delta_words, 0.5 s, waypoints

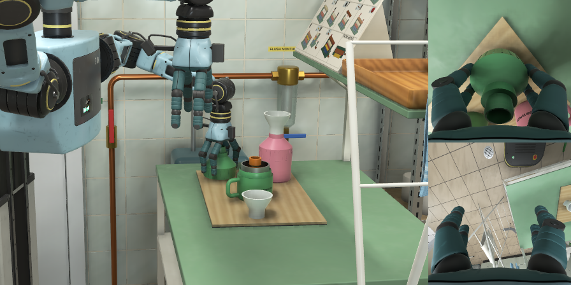R -33 271 1225, 0 100 0, 13 0 99, 112, tips 19 -66 131, 19 66 131, -19 66 131, -19 -66 131. L 26 591 1970, 0 100 0, 63 0 78, 77, tips 19 46 131, 19 -47 131, -19 -48 131, -19 47 131. Base. Camera 632, 0 26 97, 100 -2 0

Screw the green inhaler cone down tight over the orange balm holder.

R right 0 tipaway 0 L right 23 up 83 near 47 ccw 17 close 15t499466494i500553486m500553487r500447486 B500500500
